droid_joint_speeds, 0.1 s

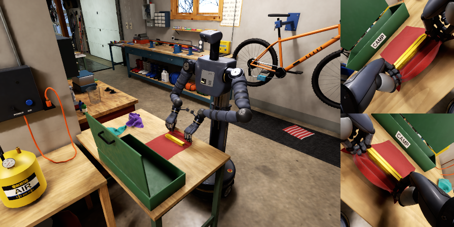R joints 9 27 -45 120 2 -77 41, 415 -89 36, -1 0 -100, 98 21 -1, 0, tips 16 45 122, 20 58 125, 4 53 124, -13 52 122, -28 54 109. L joints 55 41 -99 120 12 -70 84, 418 93 35, -1 0 -100, -98 21 1, 0, tips 17 -45 122, 22 -58 125, 5 -55 123, -13 -55 121, -28 -56 109. Torso joints 766. Base. Camera 1371 953 926, -59 -66 -46, -74 68 -2

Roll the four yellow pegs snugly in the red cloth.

[0.00, 0.00, 0.00, 0.00, 0.00, 0.00, 0.00, 1.00, 0.000, 0.000, 0.000, 0.000, 0.000, 0.000, 0.000, 0.000, 0.000, 0.000, 0.000, 0.000, 0.000, 0.000, 0.000, 0.00, 0.00, 0.00, 0.00, 0.00, 0.00, 0.00, 1.00, 0.000, 0.000, 0.000, 0.000, 0.000, 0.000, 0.000, 0.000, 0.000, 0.000, 0.000, 0.000, 0.000, 0.000, 0.000, 0.000, 0.000, 0.000, 0.00]
